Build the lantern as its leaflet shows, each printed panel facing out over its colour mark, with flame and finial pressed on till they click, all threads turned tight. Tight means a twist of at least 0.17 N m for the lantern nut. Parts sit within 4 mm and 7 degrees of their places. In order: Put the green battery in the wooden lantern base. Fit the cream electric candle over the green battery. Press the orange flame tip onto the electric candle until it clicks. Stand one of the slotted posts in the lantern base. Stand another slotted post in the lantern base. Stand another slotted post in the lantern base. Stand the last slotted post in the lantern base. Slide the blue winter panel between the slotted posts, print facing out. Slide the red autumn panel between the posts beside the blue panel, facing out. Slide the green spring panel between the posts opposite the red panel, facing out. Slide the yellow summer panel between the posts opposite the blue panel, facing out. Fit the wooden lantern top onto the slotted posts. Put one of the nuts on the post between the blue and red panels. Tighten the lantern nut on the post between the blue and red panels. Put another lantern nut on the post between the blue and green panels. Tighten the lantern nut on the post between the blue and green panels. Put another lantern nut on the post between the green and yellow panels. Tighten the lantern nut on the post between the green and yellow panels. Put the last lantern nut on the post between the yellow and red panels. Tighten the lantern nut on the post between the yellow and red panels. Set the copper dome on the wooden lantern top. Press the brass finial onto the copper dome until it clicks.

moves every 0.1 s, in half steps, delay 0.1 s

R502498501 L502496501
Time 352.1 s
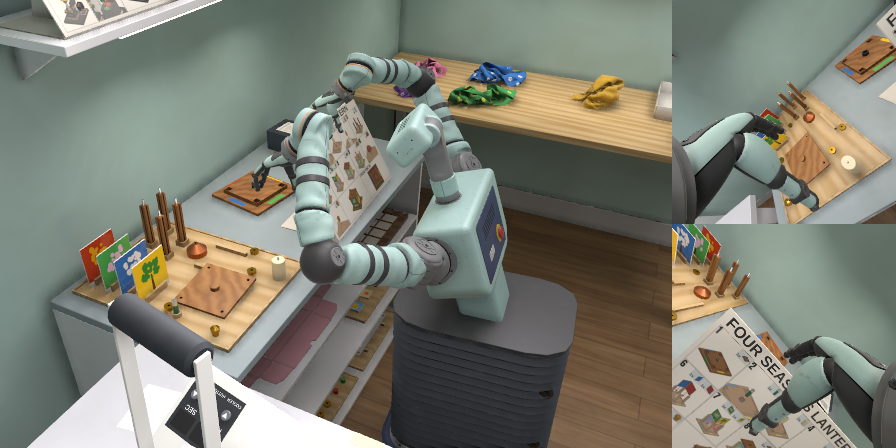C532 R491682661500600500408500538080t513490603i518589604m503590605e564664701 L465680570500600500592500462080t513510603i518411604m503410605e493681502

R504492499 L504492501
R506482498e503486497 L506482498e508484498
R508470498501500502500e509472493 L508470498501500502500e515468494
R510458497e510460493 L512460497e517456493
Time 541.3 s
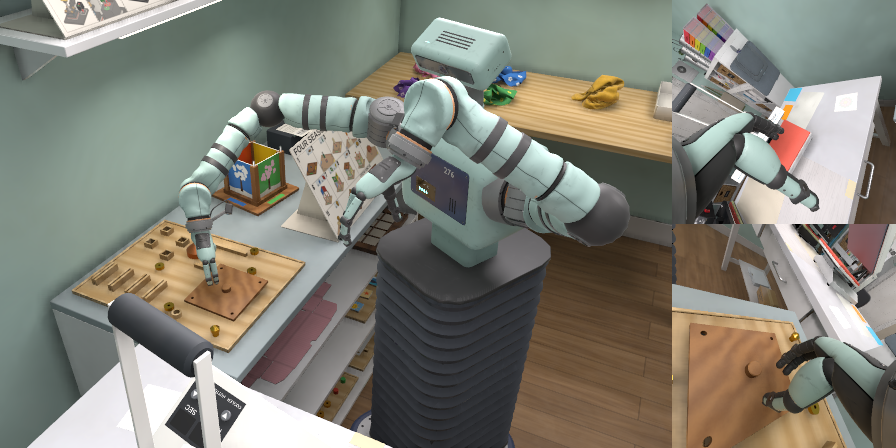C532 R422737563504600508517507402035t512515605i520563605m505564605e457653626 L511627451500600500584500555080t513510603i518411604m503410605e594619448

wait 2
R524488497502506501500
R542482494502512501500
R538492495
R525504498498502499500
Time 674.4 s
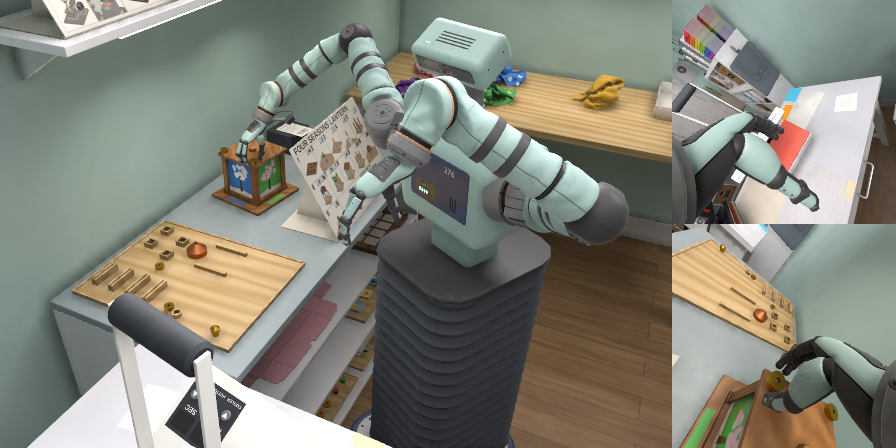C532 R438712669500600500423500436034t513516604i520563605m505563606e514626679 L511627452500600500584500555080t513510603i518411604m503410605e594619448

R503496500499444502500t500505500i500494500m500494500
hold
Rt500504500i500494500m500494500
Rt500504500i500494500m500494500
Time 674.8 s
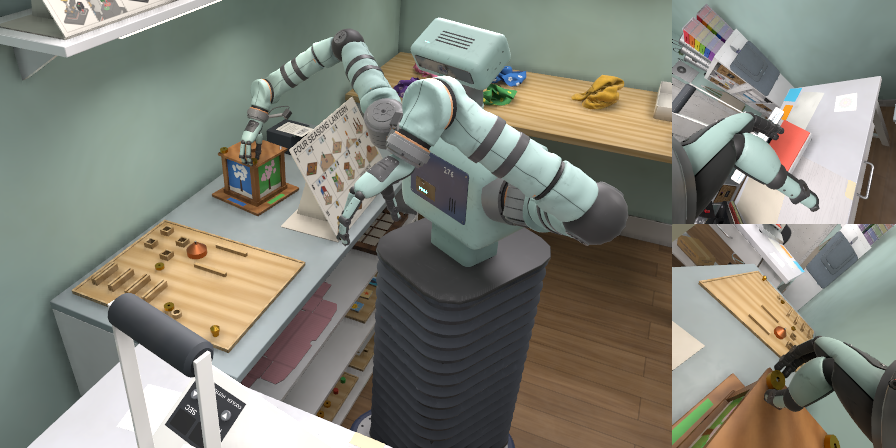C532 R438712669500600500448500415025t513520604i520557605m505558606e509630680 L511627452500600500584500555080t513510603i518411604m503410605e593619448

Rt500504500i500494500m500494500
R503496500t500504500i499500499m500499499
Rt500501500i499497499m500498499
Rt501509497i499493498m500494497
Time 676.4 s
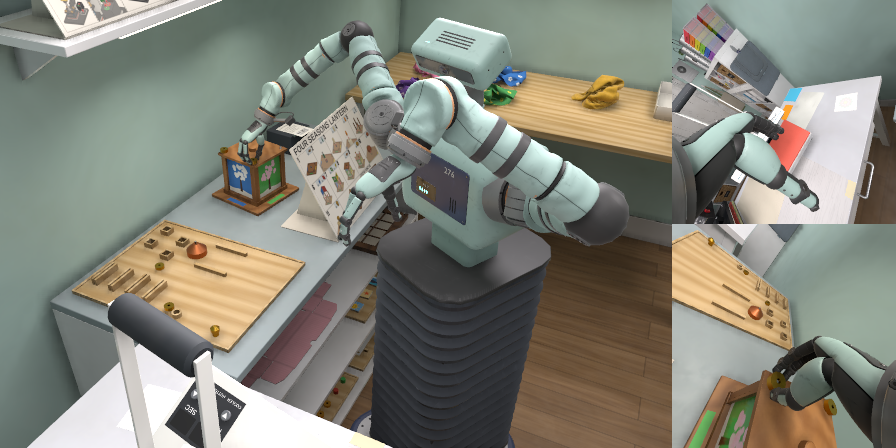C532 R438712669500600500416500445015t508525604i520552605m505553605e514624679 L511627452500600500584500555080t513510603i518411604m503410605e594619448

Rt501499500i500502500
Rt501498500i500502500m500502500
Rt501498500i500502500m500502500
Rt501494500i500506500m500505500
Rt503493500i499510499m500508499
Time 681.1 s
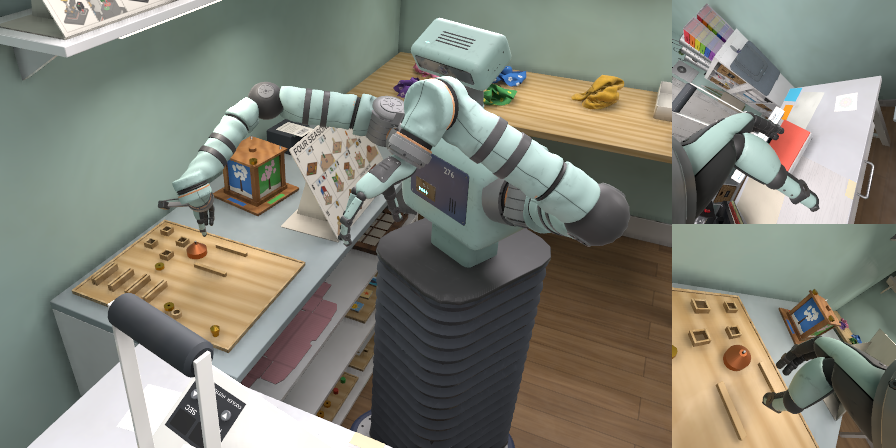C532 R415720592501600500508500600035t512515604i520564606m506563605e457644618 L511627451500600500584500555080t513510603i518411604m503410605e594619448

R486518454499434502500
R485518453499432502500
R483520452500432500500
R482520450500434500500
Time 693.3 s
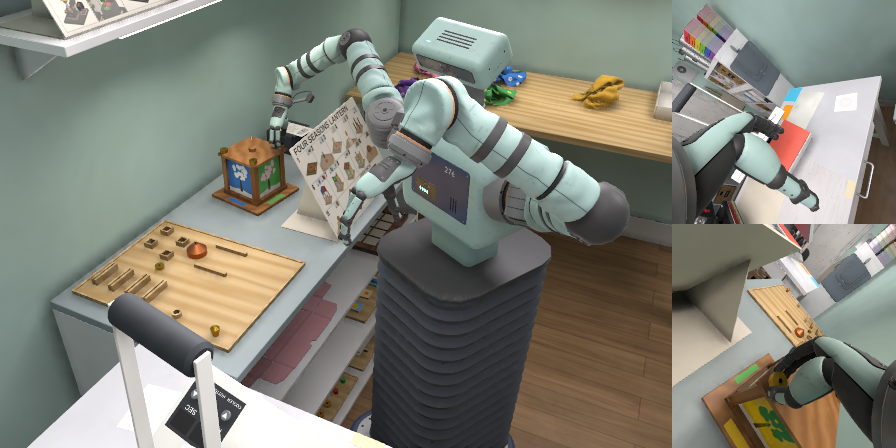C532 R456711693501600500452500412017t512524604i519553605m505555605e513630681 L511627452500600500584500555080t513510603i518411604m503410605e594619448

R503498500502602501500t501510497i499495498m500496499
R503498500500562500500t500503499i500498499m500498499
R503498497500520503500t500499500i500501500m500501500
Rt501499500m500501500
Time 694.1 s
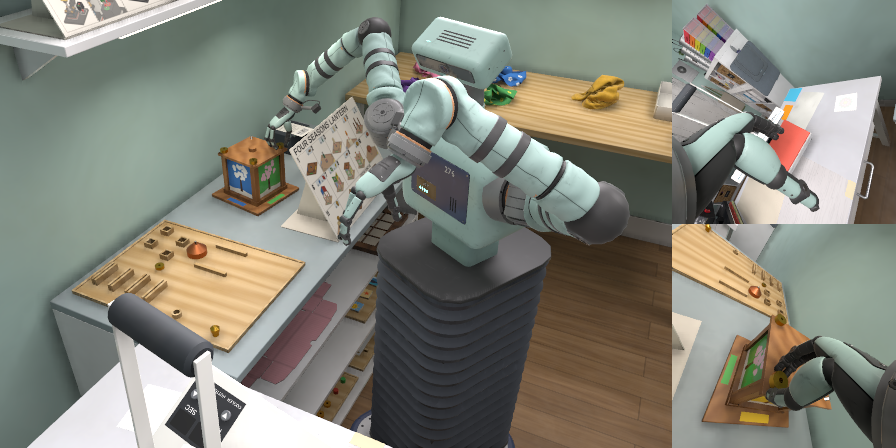C532 R457712693500600500411500454023t512521604i520556605m505558605e526622680 L511627452500600500584500555080t513510603i518411604m503410605e594619448

Ri500506500m500504500
hold
hold
hold
R503496500500454500500e484524510
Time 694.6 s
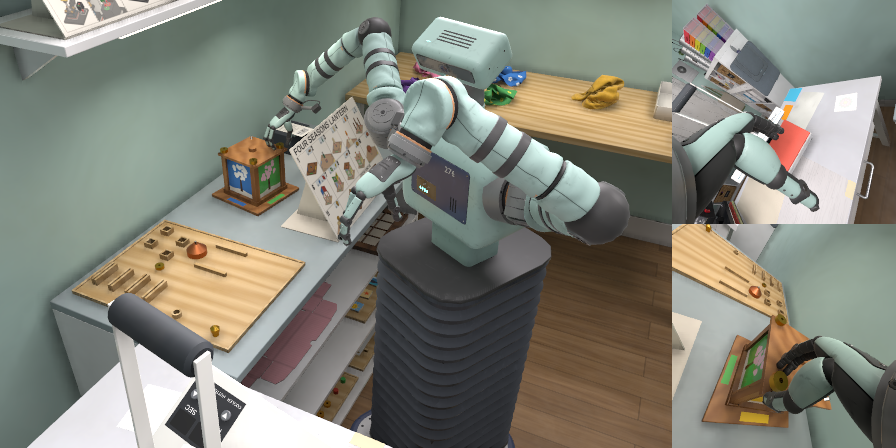C532 R457712693500600500411500454034t513516604i520563605m505563605e526623680 L511627452500600500584500555080t513510603i518411604m503410605e594619448

R503498500500408500500
R500498500500392500500
R497498500500392500500
R498498499500392500500
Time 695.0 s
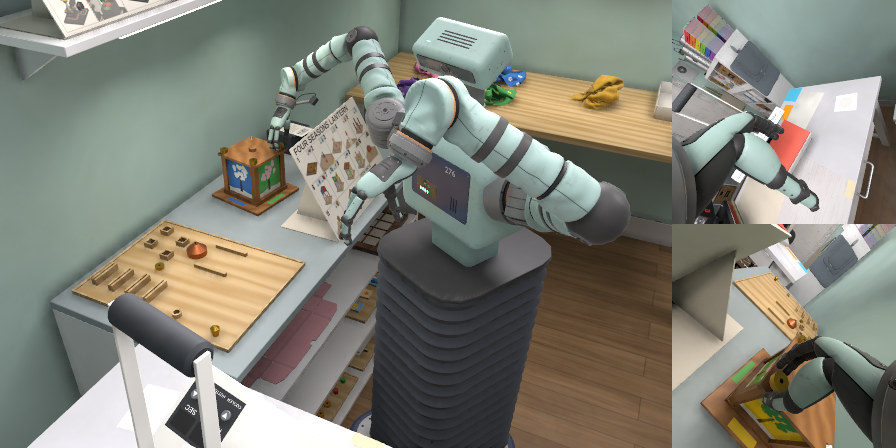C532 R457712693500600500457500410034t513516604i520563605m505563605e518629682 L511627452500600500584500555080t513510603i518411604m503410605e594619448

R500496497500390500500
R503496497501390498500
R503496497501392498500
R503496497500392497500
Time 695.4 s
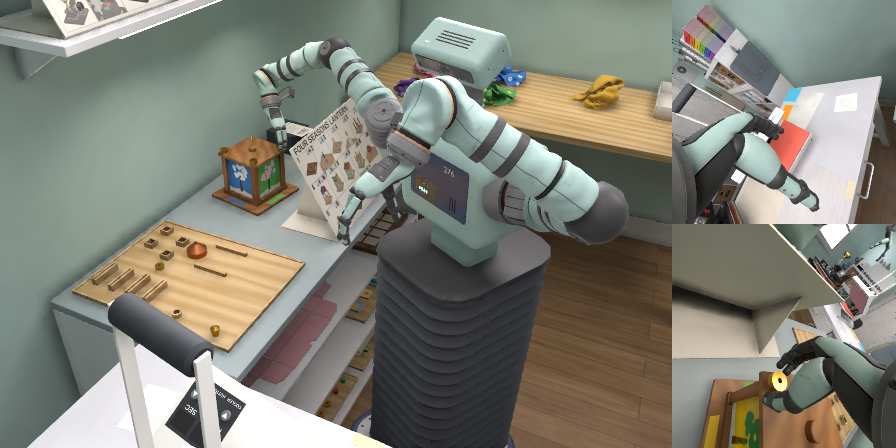C532 R456712693499600500537501407034t513516604i520563605m505563605e500635678 L511627452500600500584500555080t513510603i518411604m503410605e594619448

R503498500500390497500
R503498500500390500500
R501498498500390500500
R501496498501390498500
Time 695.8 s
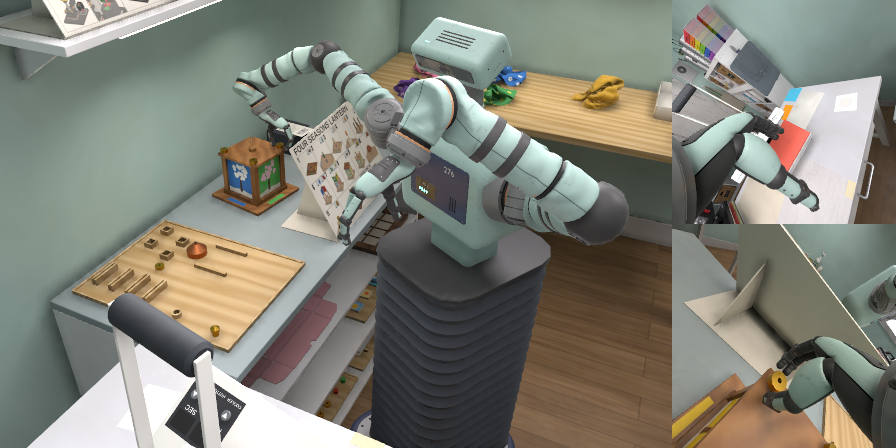C532 R456712693499600499593500464034t513516604i520563605m505563605e494637675 L511627452500600500584500555080t513510603i518411604m503410605e594619448

R503496497501390498500e523490509
R501496498500392500500
R501498498500392500500
R503496500502392501500
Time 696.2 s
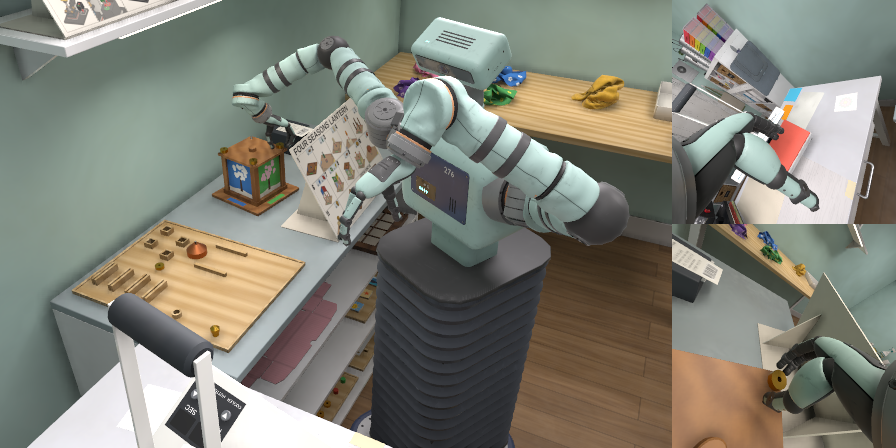C532 R456712693500600499589500545034t513516604i520563605m505563605e499634677 L511627452500600500584500555080t513510603i518411604m503410605e594619448

R503496500500394500500e555480515
R504496498500394500500
R501496498499394502500
R503496500499394502500e576482509
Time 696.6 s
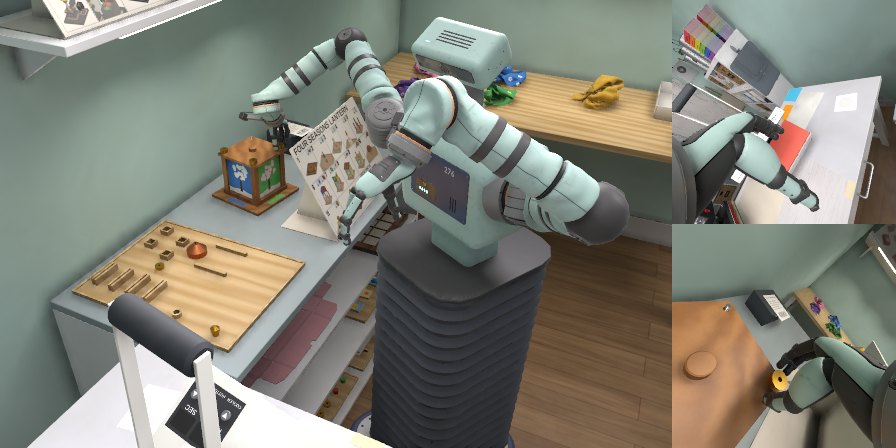C532 R456712693501600500537499593034t513516604i520563605m505563605e510629680 L511627452500600500584500555080t513510603i518411604m503410605e594619448

R503496500499402502500t500503500i500499500m500498500
R504498498499440502500t500505500i500496500m500496500
R504498501499480502500t500505500
Rt500504500m500496500
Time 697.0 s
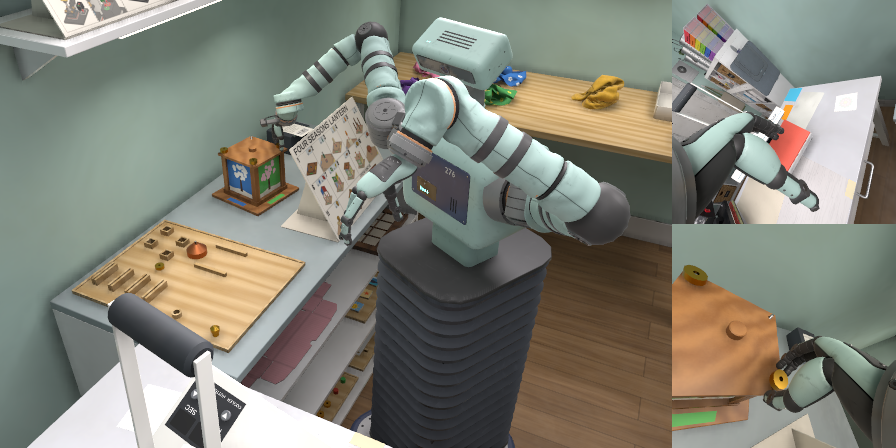C532 R456712693500600500470500595029t513519604i520561605m505560605e524626681 L511627452500600500584500555080t513510603i518411604m503410605e594619448

Rt500504500i500497500m500496500
Rt500504500m500496500
R503496500t500504500i500497500m500496500
R503496500500500500500t500499500i500497500m500501500
Ri500497501
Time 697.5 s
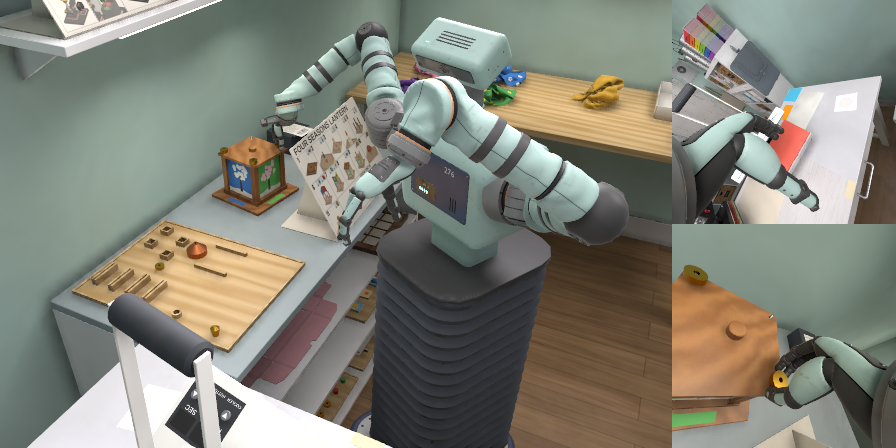C532 R456712693500600500470500595021t513523605i520557605m505556605e525626681 L511627452500600500584500555080t513510603i518411604m503410605e593619448

R503496500i500497501
Rt500503499i500501500m500499500
Rt501509498i500499499m500496499
R503496500500508500500t501509498i500498499
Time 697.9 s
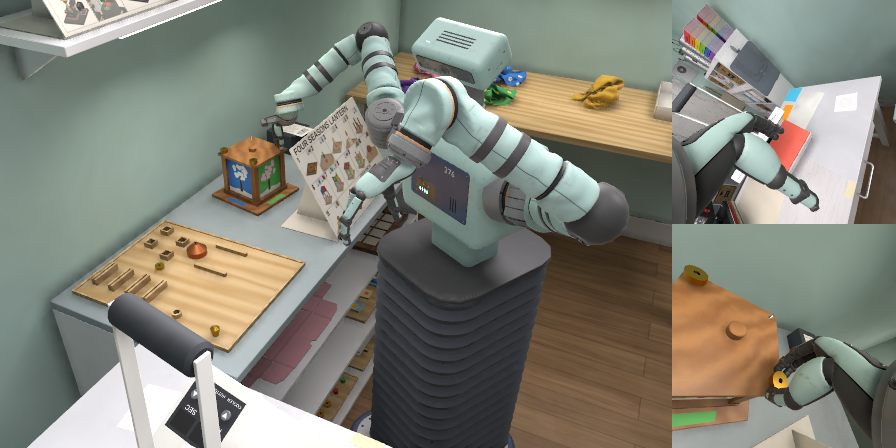C532 R456712693500600500470500595021t513523604i520556606m505557605e525626681 L511627452500600500584500555080t513510603i518411604m503410605e594619448

R503496500500546500500t500506499e466510500
R502496501500586500500t500506499m500496499
R502498501500604500500t501508499i499496499m500496499
R500498500501608498500t502509498i499495499m500496499e425524489
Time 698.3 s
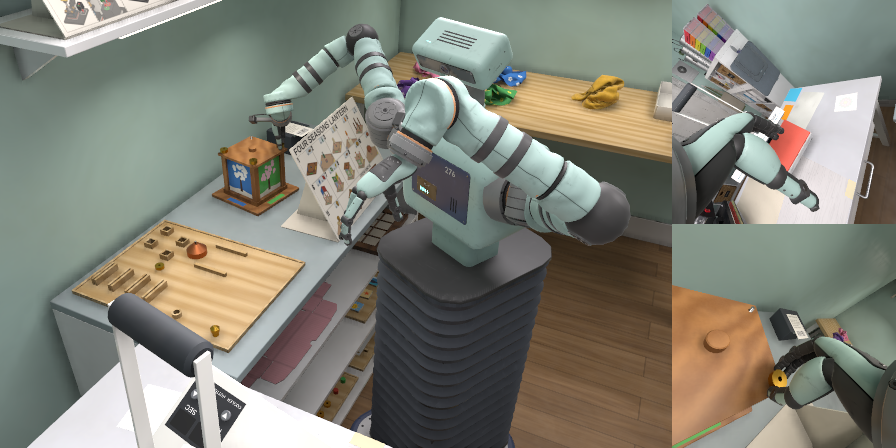C532 R456712693500600499513501599018t512525604i520556605m505556605e518627681 L511627452500600500584500555080t513510603i518411604m503410605e594619448

R501496498501610498500t503511497i499495498m500495498
R503498500501610498500t503512496i499494498
R503498500500610500500m499494498
R503496500500608500500t503514496i499492498m499493498
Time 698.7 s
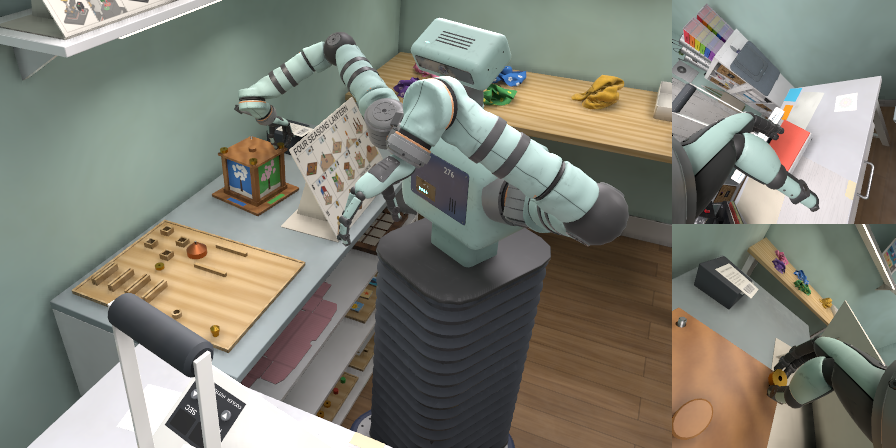C532 R456712693500600499582500557017t512526604i520556605m506555604e503632678 L511627452500600500584500555080t513510603i518411604m503410605e594619448

R503496500501608498500
R503496500501608498500
R503496500502606501500
R503496500502606501500
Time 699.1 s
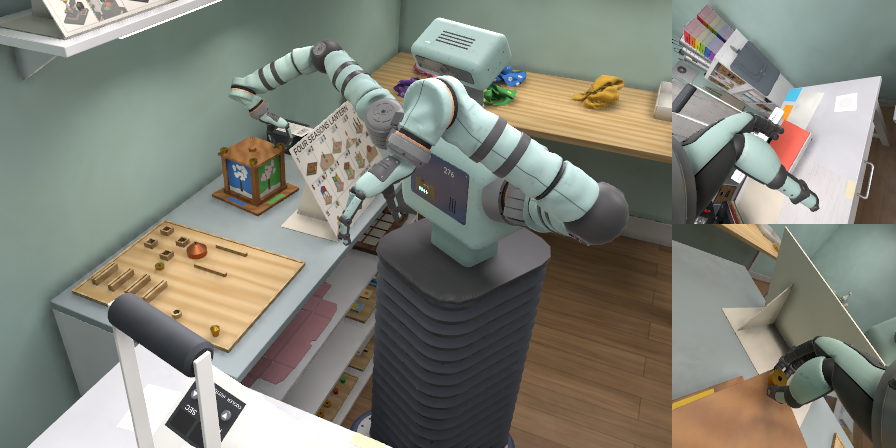C532 R456712693500600500597500478016t513525604i520555605m505554605e494636675 L511627452500600500584500555080t513510603i518411604m503410605e594619448

R504496501500606500500
R504496501499606502500
R504496501500606503500e537490518
R504496501502608501500
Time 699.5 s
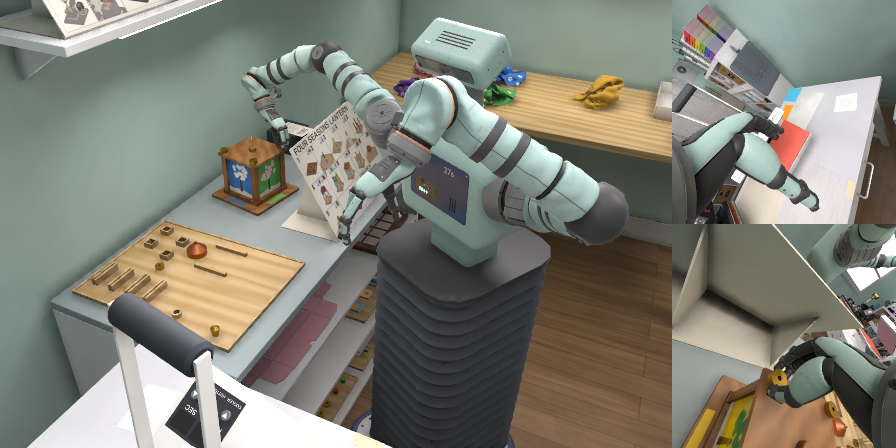C532 R456712693500600500551500414016t513525604i520555605m505554605e495637676 L511627452500600500584500555080t513510603i518411604m503410605e594619448

R506496500499608502500
R506496500499608502500e583474523
R504496498500608500500
R504496498500608503500
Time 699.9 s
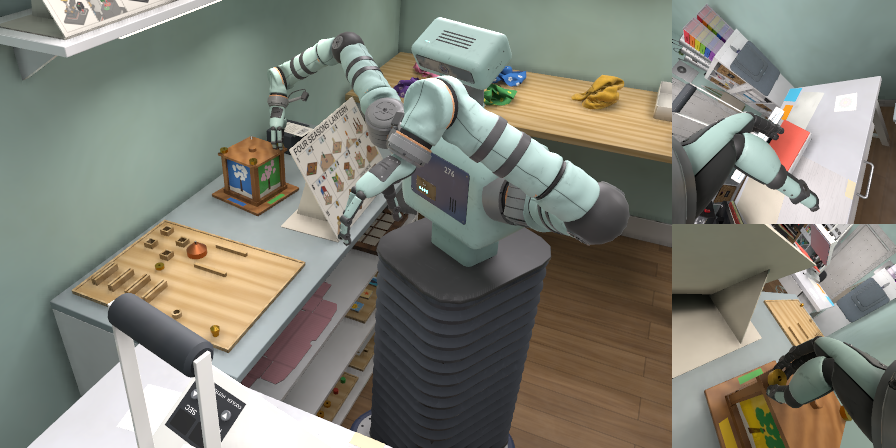C532 R456712693501600500471500404016t513525604i520555605m505554605e509632681 L511627452500600500584500555080t513510603i518411604m503410605e594619448

R504496498500608503500
R505496497500600503500t501511497i499494499m500496499e570464494
R504496495502562501500t500504499i500498499m500499499
R503494497502522501500t500499500i500501500m500501500
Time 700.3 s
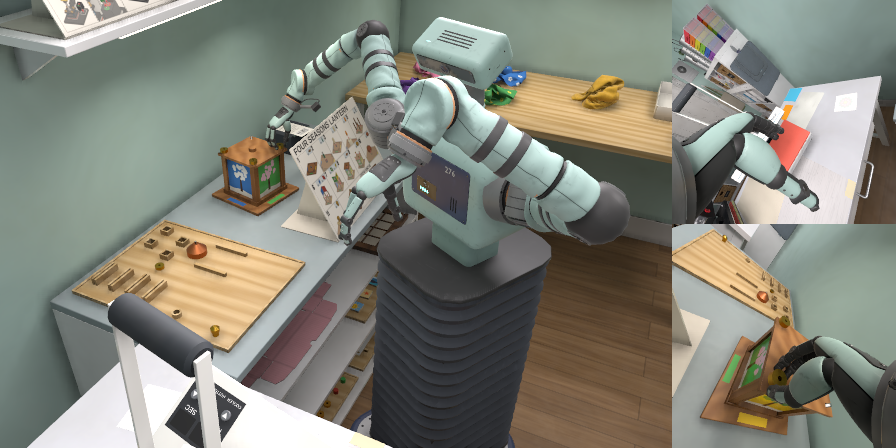C532 R456712694500600500413500450017t513525604i520555605m505554605e525625681 L511627452500600500584500555080t513510603i518411604m503410605e594619448

R501496498t501499500m500501500
Rt501498500i500502500m500502500
Rt501498500i500503500m500502500
Rt500494500i500506500m500506500
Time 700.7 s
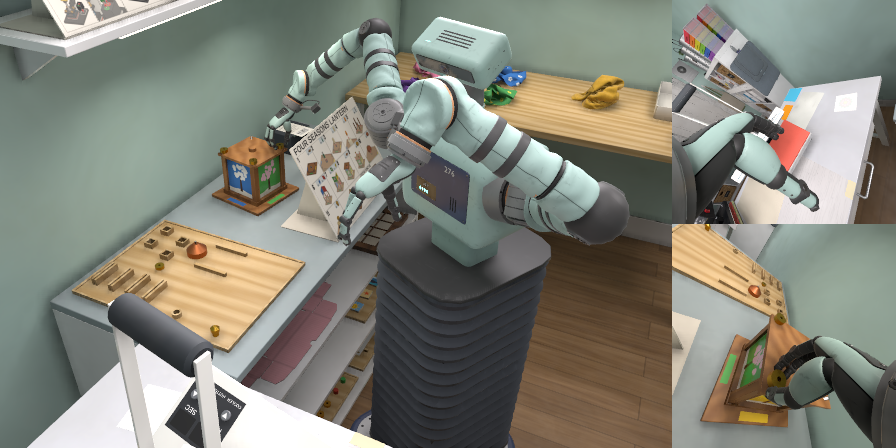C532 R456712693500600500411500454021t513523605i520557605m505556605e527623680 L511627452500600500584500555080t513510603i518411604m503410605e594619448

Rt500492499m500506500
Rt500494500
Rt500497500m500503500
hold
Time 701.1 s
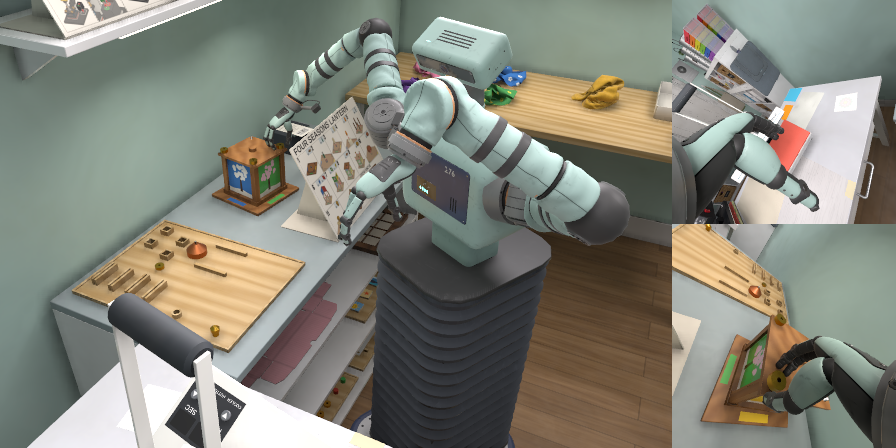C532 R456712693500600500411500454034t513515604i521562605m505562605e527623680 L511627452500600500584500555080t513510603i518411604m503410605e594619448

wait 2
R503496500500454500500
R503498500500408500500
R500498500500392500500
R500498500500392500500
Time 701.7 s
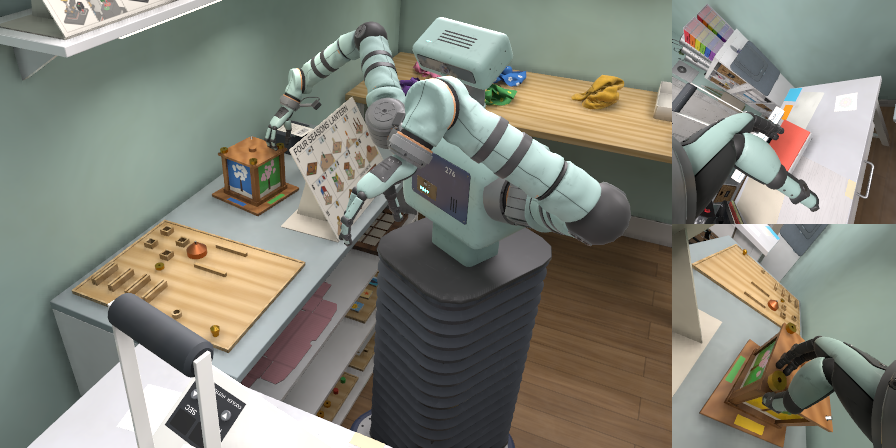C532 R457712693500600501432500427035t513515604i520562605m505563605e522627682 L511627451500600500584500555080t513510603i518411604m503410605e594619448

R500496497498392499500
R500496497498390499500
R501496498500390500500
R503496497501392498500
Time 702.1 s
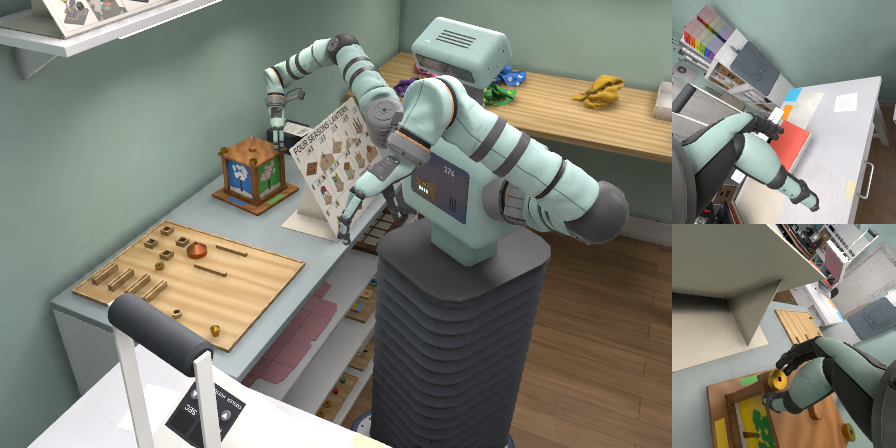C532 R456712693499600500497500400035t513515604i520562605m505563605e503634679 L511627452500600500584500555080t513510603i518411604m503410605e594619448

R503496497501392498500
R504498498501390498500
R504498498501390498500
R501498498501392498500
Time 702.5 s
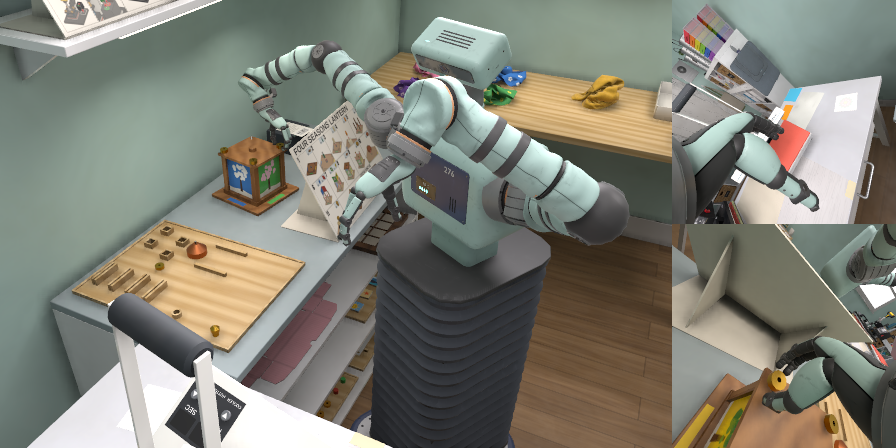C532 R456712693499600500578501438035t513515604i520562605m505563605e494637676 L511627452500600500584500555080t513510603i518411604m503410605e594619448

R501496498500390500500
R503496500500390500500e525490511
R503496500501392498500
R503496497500392500500
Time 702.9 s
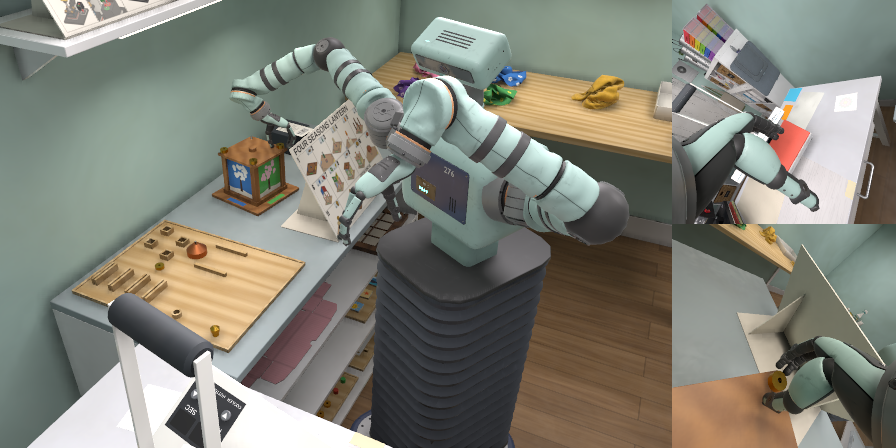C532 R456712693500600500599500515035t513515604i520562605m505563605e497635677 L511627452500600500584500555080t513510603i518411604m503410605e594619448

R504496498500392500500
R503496500500392500500e555482515
R501496498500394500500
R503498497499394502500
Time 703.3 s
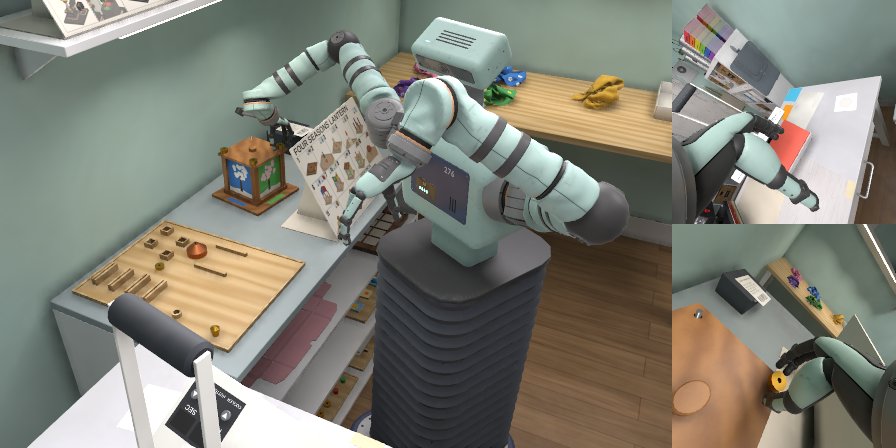C532 R456712693501600500555500584035t513515604i520562605m505563605e507631680 L511627452500600500584500555080t513510603i518411604m503410605e594619448

R504498498499394502500e578482511
R504496501499402502500t500504500i500498500m501498500
R504496501499440502500t500506500i500496500m501496500
R504496501499480502500i500496500
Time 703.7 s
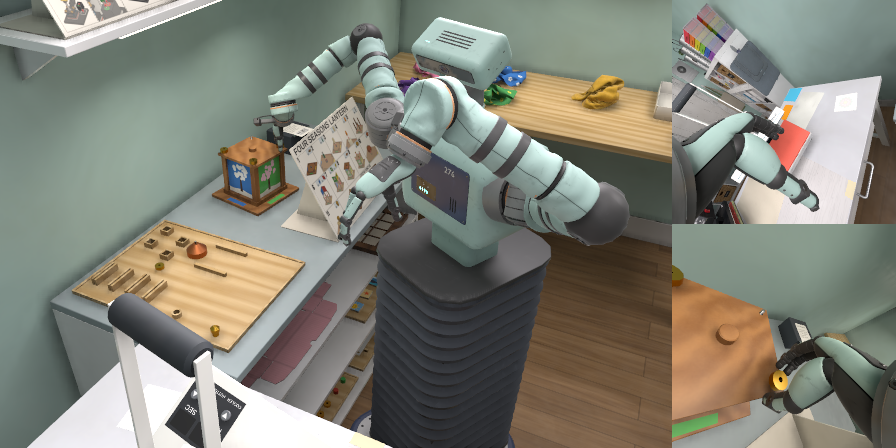C532 R456712693501600500479500598034t513516604i520562605m505563605e523627682 L511627452500600500584500555080t513510603i518411604m503410605e594619448

Rt500505500i500496500m500496500
R500498500t500504500i500496500m500496500
Rt500504500i500496500m500496500
R503498500500500500500t500504500i500496500m500496500
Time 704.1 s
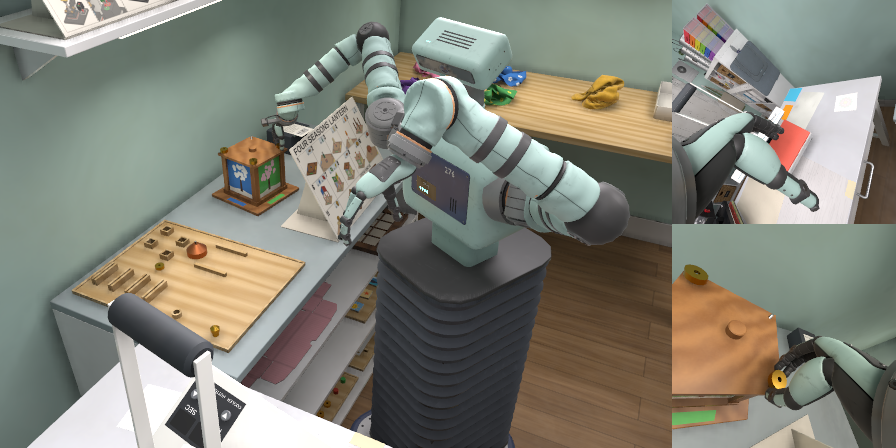C532 R456712693500600500470500595023t513522604i520557605m506558605e525626682 L511627452500600500584500555080t513510603i518411604m503410605e594619448

Rt500499500i500496500m500496500
Rt500501500i499500500m499500500
R503496500t500507498i499498499m499498499
Rt501514496i499496498m500496498
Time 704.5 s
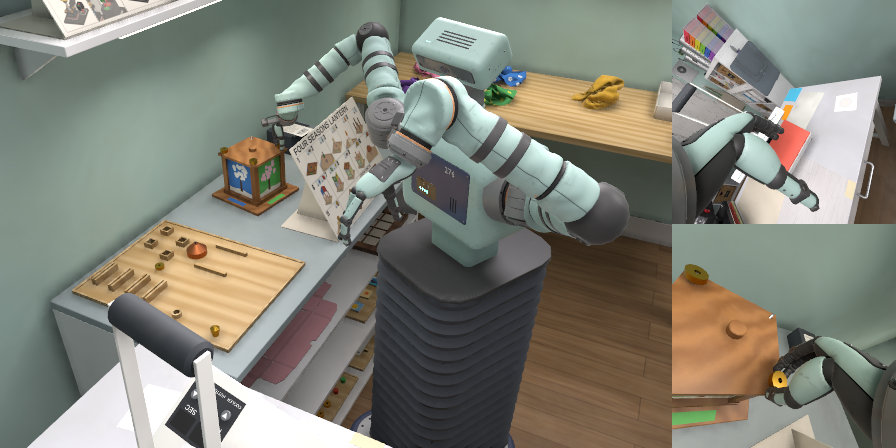C532 R457712693500600500470500595020t513522605i521554605m506555605e525626682 L511627452500600500584500555080t513510603i518411604m503410605e594619448

Rt501516495i499494498m500494497
R503496500502508501500t501514496
R502496501500546500500i499493499m500493498
R503496503500586500500
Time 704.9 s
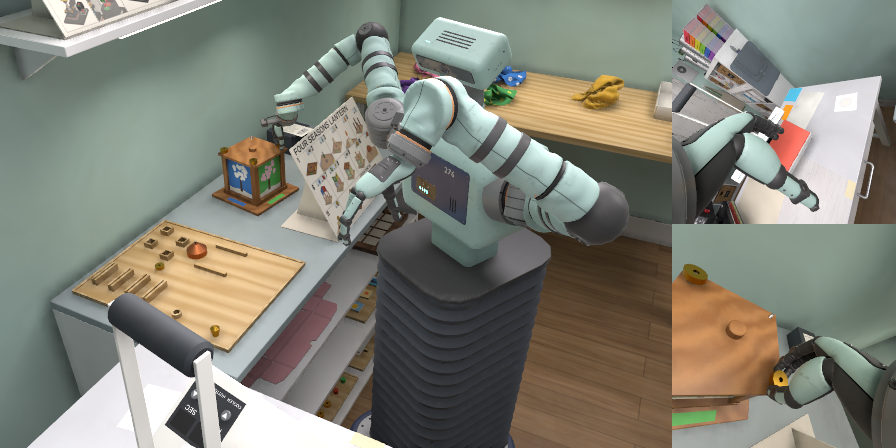C532 R456712693500600500472500596017t513525604i520554605m505556605e524626681 L511627452500600500584500555080t513510603i518411604m503410605e594619448

R502496501500604500500
R501496498500610500500i499494498e427524491
R503496500501610498500
R504496498501610498500
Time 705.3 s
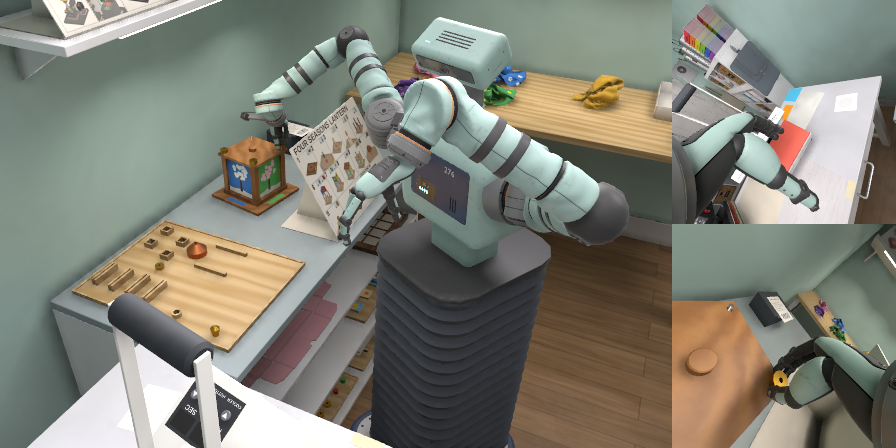C532 R456712693500600499543501590016t512525604i520553605m506556605e510629680 L511627452500600500584500555080t513510603i518411604m503410605e594619448

R504496498501610498500
R504496498500608500500
R504496498500606500500
R503496500500606500500
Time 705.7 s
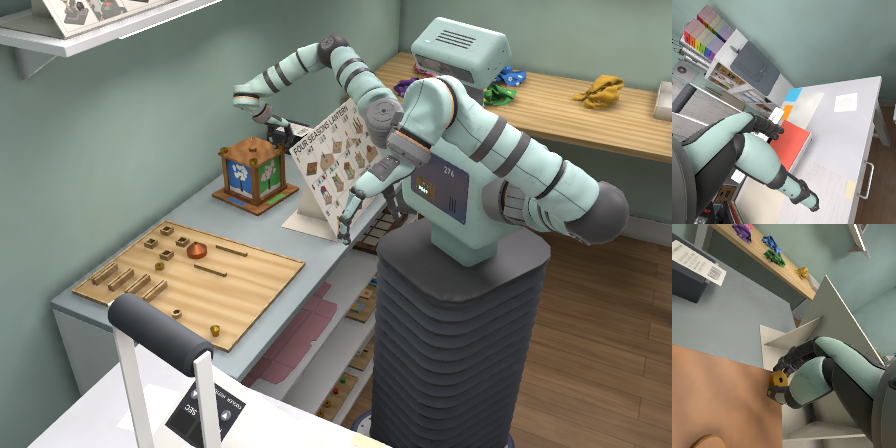C532 R456712693500600500596500529016t512525604i520553605m506556605e498634677 L511627452500600500584500555080t513510603i518411604m503410605e594619448

R503496500500606500500
R504496498500606500500
R504496498500606500500t503513496
R503496500502608501500
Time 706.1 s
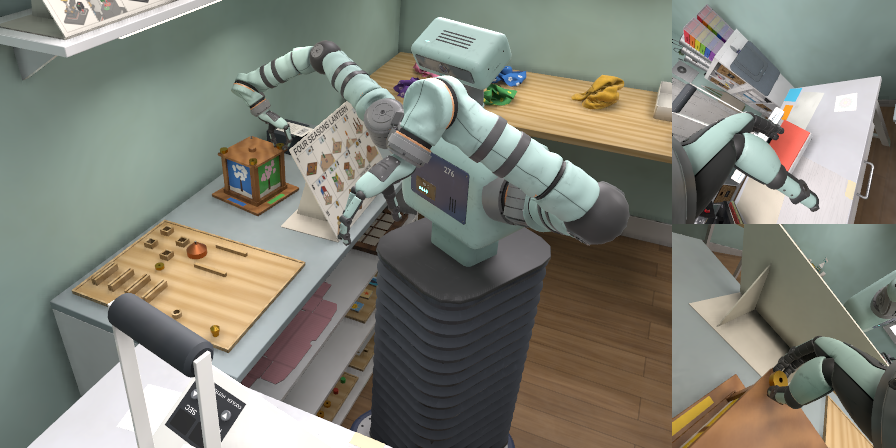C532 R456712693500600500586500450016t512525604i520553605m506555605e493637675 L511627452500600500584500555080t513510603i518411604m503410605e594619448

R503496500502608501500e537492518
R506496500500606503500
R504496498499606502500
R504496498499608502500
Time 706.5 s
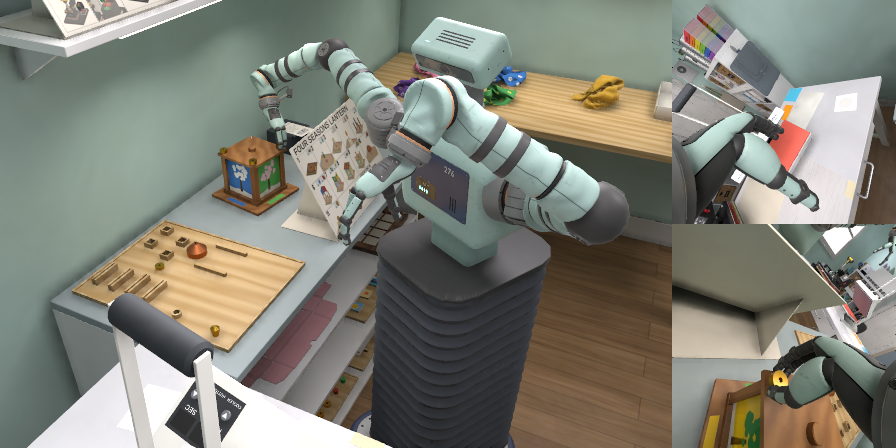C532 R456712693500600501522501402016t513525604i520553605m506555605e501635678 L511627452500600500584500555080t513510603i518411604m503410605e594619448

R504496498500608503500
R504496498500608503500
R504496498500608503500e584464500
R504494498500600503500t502510497i499496499m499495498
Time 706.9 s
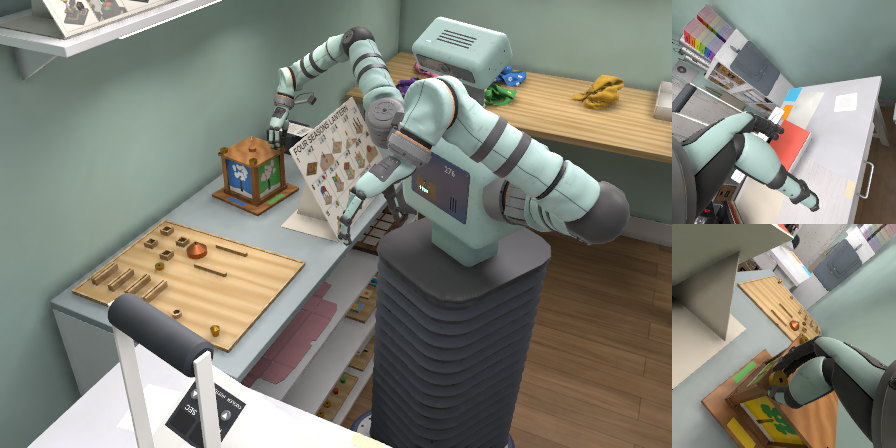C532 R456712693501600500443501418016t513525604i520553605m506555605e518628681 L511627452500600500584500555080t513510603i518411604m503410605e594619448

R503494497500562503500t501503499i500499499m500498499
Rt500499500i500501500m500501500
R501496498502502501500t500499500i500501500
Rt500498500i500502500m500502500
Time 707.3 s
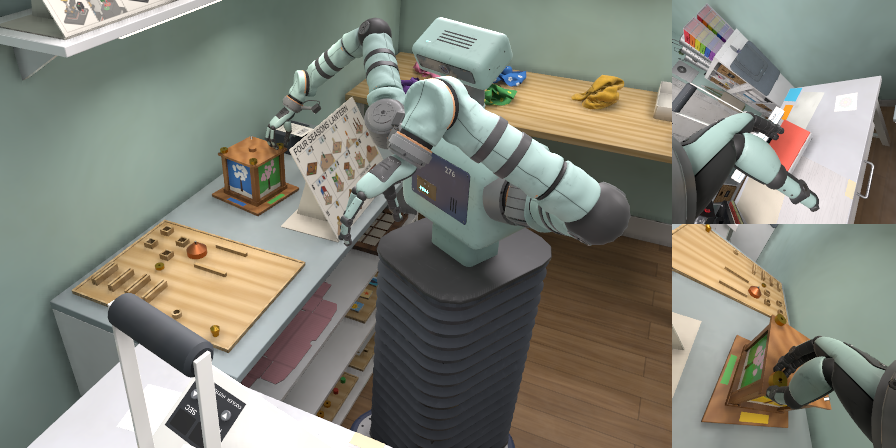C532 R457712693500600500411500454018t513524604i521554605m506556605e526623680 L511627452500600500584500555080t513510603i518411604m503410605e594619448

Rt500498500i500503500m500503500
Rt500494500i500506500m500506500
Rt500493500i500507500
hold
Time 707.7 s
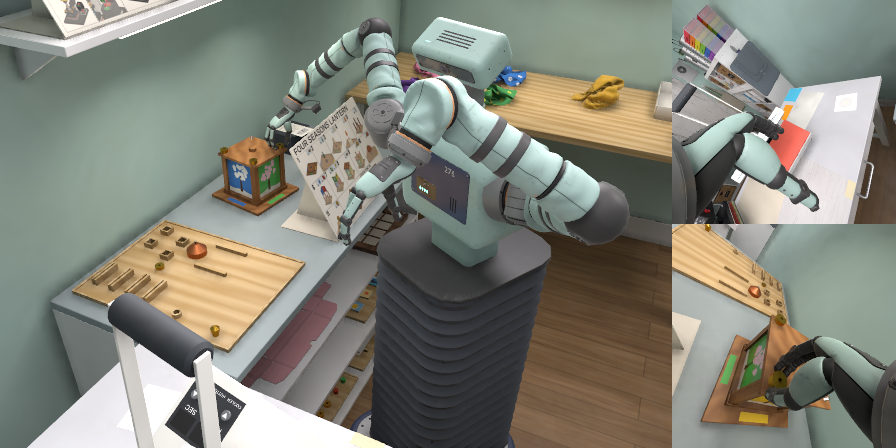C532 R456712693500600500411500454025t513521604i521558605m506559605e527623680 L511627452500600500584500555080t513510603i518411604m503410605e594619448

Rt500497500
hold
hold
hold
R503496500500454500500
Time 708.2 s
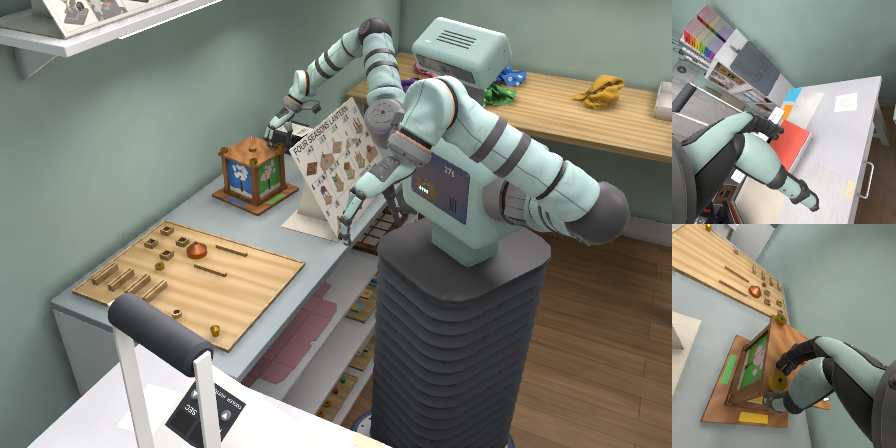C532 R456712693500600500411500454034t512516604i521563605m506563605e527623680 L511627452500600500584500555080t513510603i518411604m503410605e594619448

R503496500500408500500
R500498500500392500500
R500498500498392499500e420540498
R501498498500392497500
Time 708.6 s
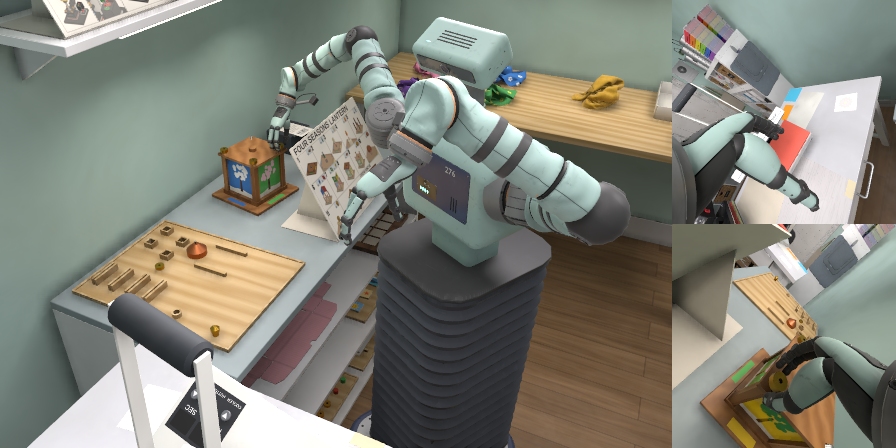C532 R457712693499600500457500410034t512516604i520563605m506563605e517629682 L511627452500600500584500555080t513510603i518411604m503410605e594619448

R500496497501390498500
R501496496500390500500
R503496497500392500500
R503496497501392498500
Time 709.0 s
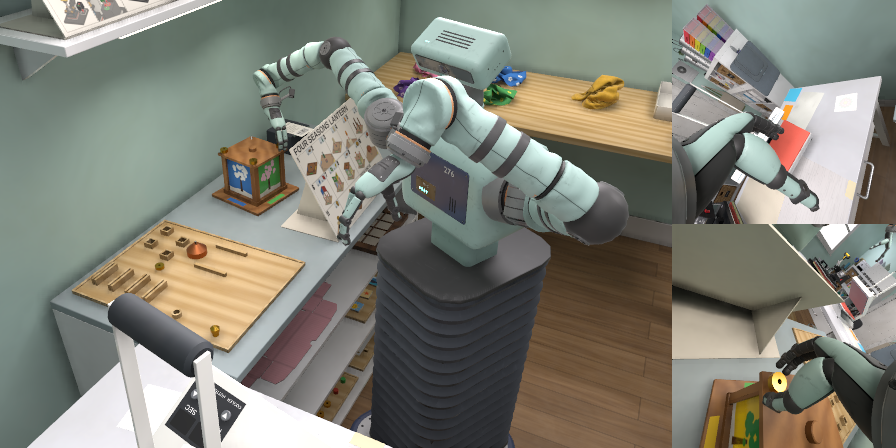C532 R457712693499600500537500407034t512516604i520563605m506563605e500635678 L511627452500600500584500555080t513510603i518411604m503410605e594619448

R501498498501390498500
R503498500500390497500
R503498500500392497500
R501496498500392500500
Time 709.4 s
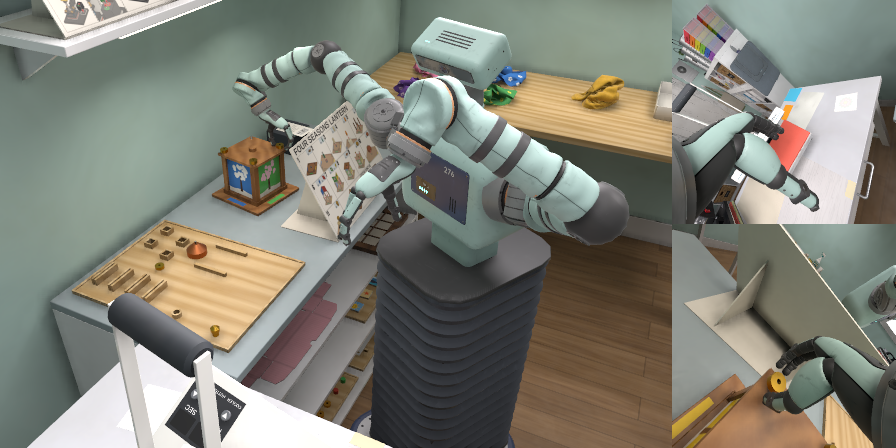C532 R457712693500600500593500464034t512516604i520563605m506563605e494637675 L511627452500600500584500555080t513510603i518411604m503410605e594619448

R503496497500390500500
R503496497502390501500e534486513
R501496498502392501500
R503496500500392500500
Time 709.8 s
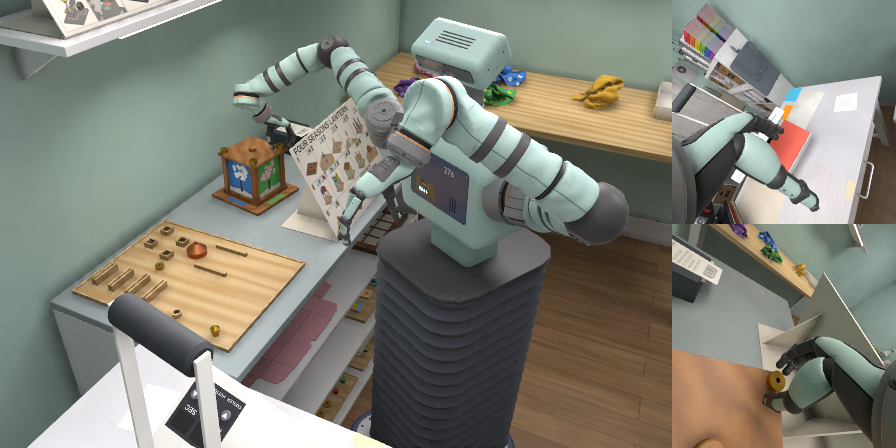C532 R456712693500600500589501545034t512516604i520563605m506563605e499633677 L511627452500600500584500555080t513510603i518411604m503410605e594619448

R503496500500394500500e554480514
R501496498500394500500
R504498498500394500500e568482513
R506498500500394500500
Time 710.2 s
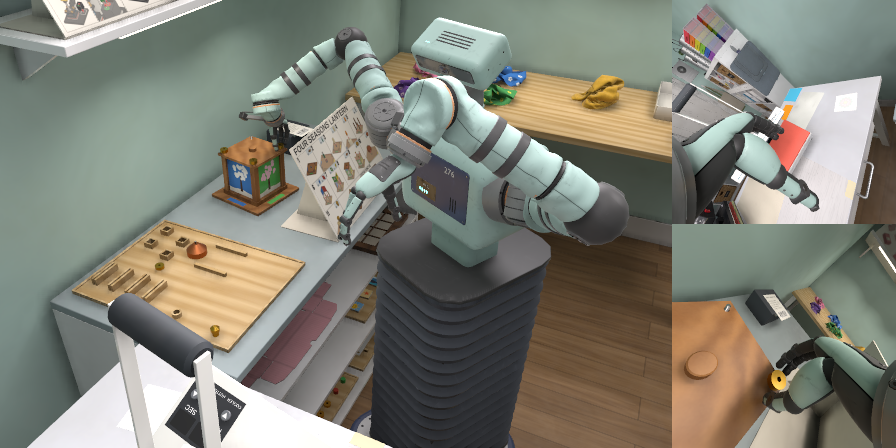C532 R456712693501600500527500596034t512516604i520563605m506563605e510629680 L511627452500600500584500555080t513510603i518411604m503410605e594619448

R503496500499400502500t500503500i500498500m500497500
R503496500499440502500t500505500i500496500m500495500e550494506
R503496500499480502500t500505500m500495500
Rt500504500i500496500m500495500
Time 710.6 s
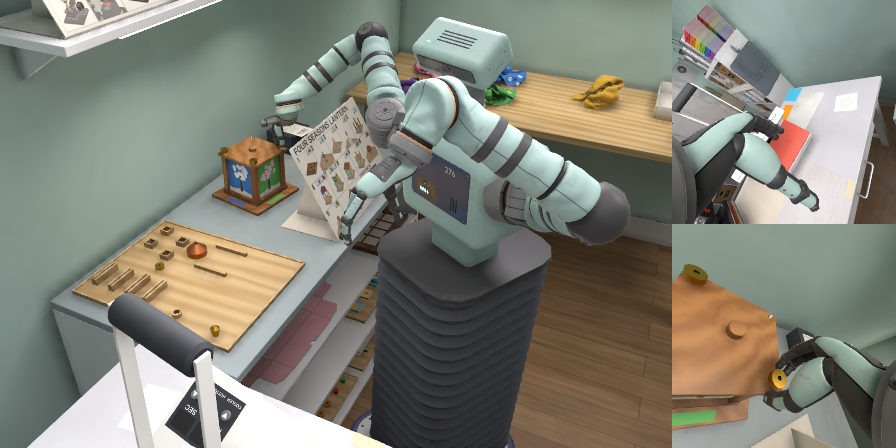C532 R457711693500600500470500595029t513519604i520560605m506560605e524626681 L511627452500600500584500555080t513510603i518411604m503410605e594619448

Rt500504500i500496500m500495500
Rt500504500i500496500m500499500
Rt500504500i500496500
Rt500499500i500496500
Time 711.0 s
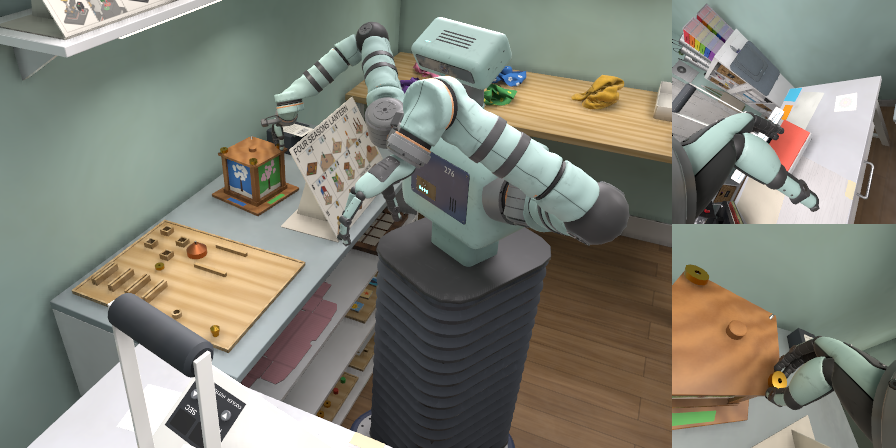C532 R456712693500600500469500595021t513523604i520556605m506557606e525626682 L511627452500600500584500555080t513510603i518411604m503410605e594619448

Ri499496500
Rt500503499i499500500m500497499
Rt501508498i499498499m499495498
hold
R503496500500508500500
R504496501500546500500t501508498i500497499m500496499
